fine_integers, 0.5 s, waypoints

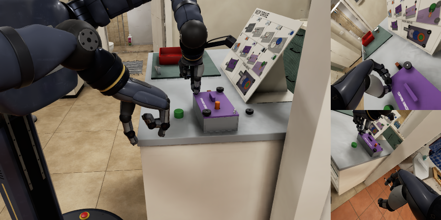R 452 -107 1006, 0 0 -100, 69 72 0, 27, tips 15 17 124, 15 75 125, 6 43 74, -10 41 66, -21 39 59. L 447 280 953, 0 0 -100, 32 -95 0, 18, tips 15 -30 124, 24 -63 126, 7 -62 125, -10 -43 56, -22 -42 51. Base. Camera 655 -511 1286, -33 83 -45, 93 35 -4
45225,-10664,100636,11722,29116,1,2678,1534,1746,12441,1517,7537,12519,647,4310,7371,-976,4060,6557,-2147,3925,5944,44725,28037,95274,30989,5153,42,1817,1496,-2952,12437,2449,-6348,12555,655,-6190,12499,-994,-4326,5577,-2174,-4161,5055,0,0,0

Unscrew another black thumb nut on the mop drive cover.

45231,-10668,100633,11722,29116,2,2660,1521,1756,12441,1522,7518,12517,649,4341,7347,-979,4058,6560,-2109,3847,5891,44735,28029,95248,30021,-9215,-29,3109,1500,-2389,12430,2443,-6934,12553,655,-6959,12492,-987,-4110,6101,-2139,-3948,5515,-3,-6,-2
